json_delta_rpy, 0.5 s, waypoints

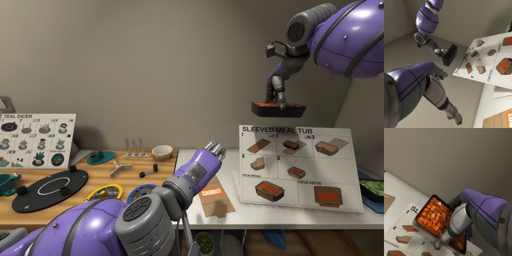R 656 -300 1244, -1 -14 -99, 99 -13 0, 93, tips 15 -8 124, 21 101 126, 4 98 126, -13 98 122. L 506 -50 1087, 86 -20 -48, -25 65 -72, 96, tips 15 12 123, 21 -106 124, 4 -106 125, -13 -107 122. Base. Camera 190 0 1318, 94 0 -34, 0 -100 0

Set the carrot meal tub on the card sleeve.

{"right": {"position": {"x": 0.3, "y": 0.2, "z": 0.6}, "grip": 0.81, "thumb": {"thumb_x": 0.6, "thumb_y": 28.8, "thumb_z": 3.2}, "index": {"index_x": -0.9, "index_y": -14.3, "index_z": 3.1}, "middle": {"middle_x": 0.1, "middle_y": -4.4, "middle_z": 0.1}, "ring": {"ring_x": 0.3, "ring_y": -3.0, "ring_z": -0.1}}, "left": {"position": {"x": 0.5, "y": 0.3, "z": -0.3}, "rotation": {"roll": 0.1, "pitch": 0.0, "yaw": 0.0}}, "base": {"forward": -4.2, "left": 26.1, "turn_left": 0.5}}
